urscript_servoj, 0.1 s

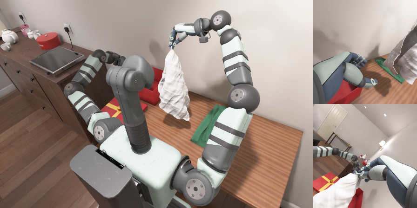R joints 135 9 72 50 -28 -71 -19, 421 105 480, -23 49 -84, -5 86 51, 0, tips 12 36 105, 18 44 106, 4 40 106, -10 38 103. L joints 146 79 55 85 55 -59 -46, 451 336 254, -23 -83 -50, -96 26 0, 53, tips 13 -6 104, 18 -72 105, 4 -72 105, -10 -72 102. Torso joints 582. Base. Camera -204 -329 863, 54 50 -67, 59 -80 -11
servoj([2.3487, 0.1578, 1.2528, 0.8814, -0.4966, -1.2317, -0.3324]) # right
rq_move(255) # right
set_thumb([0.012, 0.036, 0.105]) # right
set_index([0.018, 0.044, 0.106]) # right
set_middle([0.004, 0.040, 0.106]) # right
set_ring([-0.010, 0.038, 0.103]) # right
servoj([2.5499, 1.3772, 0.9572, 1.4908, 0.9637, -1.0266, -0.8028]) # left
rq_move(87) # left
set_thumb([0.013, -0.006, 0.104]) # left
set_index([0.018, -0.072, 0.105]) # left
set_middle([0.004, -0.072, 0.105]) # left
set_ring([-0.010, -0.072, 0.102]) # left
set_torso([0.582])
set_base([0.000, 0.000, 0.0000])

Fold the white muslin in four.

servoj([2.3164, 0.1500, 1.2851, 0.8607, -0.5325, -1.2582, -0.3726]) # right
rq_move(254) # right
set_thumb([0.018, 0.071, 0.086]) # right
set_index([0.016, 0.022, 0.095]) # right
set_middle([0.004, 0.029, 0.100]) # right
set_ring([-0.010, 0.039, 0.102]) # right
set_thumb([0.012, -0.006, 0.104]) # left
set_ring([-0.011, -0.072, 0.102]) # left
set_base([0.000, 0.000, 0.0001])
